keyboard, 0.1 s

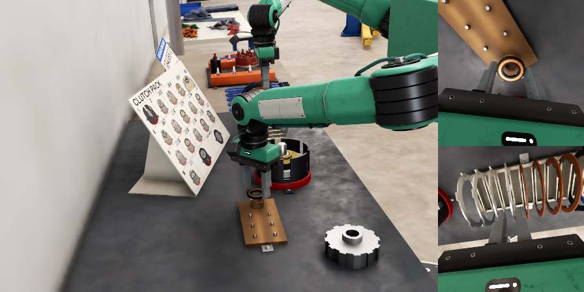R 119 403 1436, 1 100 -1, -4 1 100, 16. L 51 536 983, 1 100 0, -74 1 67, 47. Camera 1450, -3 39 92, 100 7 0

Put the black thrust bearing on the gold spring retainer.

L> d6 r16 w11 x14
